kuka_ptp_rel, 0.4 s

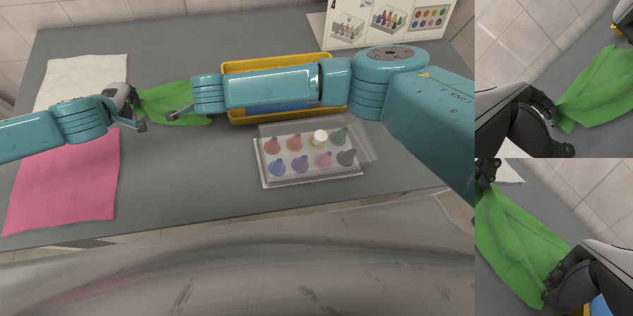R joints 70 10 -96 85 26 -75 90, 510 13 16, 2 0 -100, 100 -1 2, 0, tips 13 32 123, 20 43 123, 7 46 123. L joints 64 50 -89 112 12 -62 83, 511 206 45, 19 0 -98, -98 2 -19, 54, tips 15 -12 124, 21 -81 126, 4 -81 126. Torso joints 333. Base. Head -9 66. Camera 117 -9 545, 41 -6 -91, -15 -99 0

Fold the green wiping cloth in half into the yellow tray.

L: PTP_REL {A1 -2.14, A2 -2.36, A3 -0.76, A4 -3.06, A5 -8.32, A6 0.73, A7 4.72}
L: GRIP(54.4)
